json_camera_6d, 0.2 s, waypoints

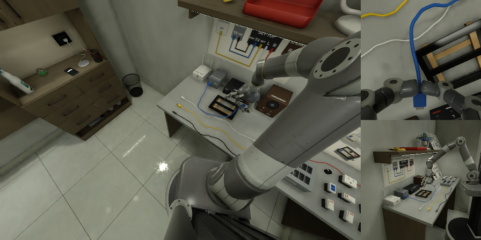R 380 -82 770, -1 52 86, -39 -79 47, 1, tips 0 -15 158, 30 105 171, 0 9 161, -30 106 171. Base. Camera 741, 0 -51 -86
{"arm": {"position": [0.380, -0.082, 0.770], "rotation": [-0.919, 0.335, -0.209, -0.394, -0.787, 0.474], "gripper": 0.001, "thumb": [0.000, -0.015, 0.158], "index": [0.030, 0.105, 0.171], "middle": [0.000, 0.009, 0.161], "ring": [-0.030, 0.106, 0.171]}, "base": [0.000, 0.000, 0.000]}

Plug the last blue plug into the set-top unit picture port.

{"arm": {"position": [0.357, -0.115, 0.794], "rotation": [-0.822, 0.487, -0.296, -0.570, -0.708, 0.418], "gripper": 0.000, "thumb": [0.000, -0.012, 0.157], "index": [0.030, 0.107, 0.170], "middle": [0.000, 0.003, 0.158], "ring": [-0.030, 0.107, 0.170]}, "base": [0.000, 0.000, 0.000]}
